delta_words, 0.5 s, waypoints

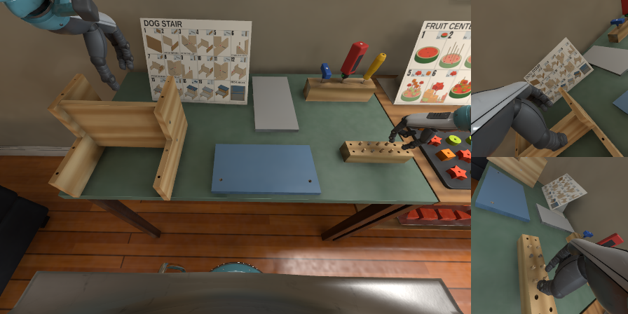R 518 474 373, 0 100 0, -70 0 72, 11, tips 15 28 124, 15 65 125, 6 43 74. L -238 230 364, 0 100 -1, -1 -1 -100, 59, tips 16 -9 124, 21 -83 125, 4 -83 125. Base. Camera 1368, 0 83 56, 100 0 0

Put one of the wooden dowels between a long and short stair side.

R down 32 close 1i500500500m501500500 L right 0 close 1t500500500i500500500m500500500 B500500500
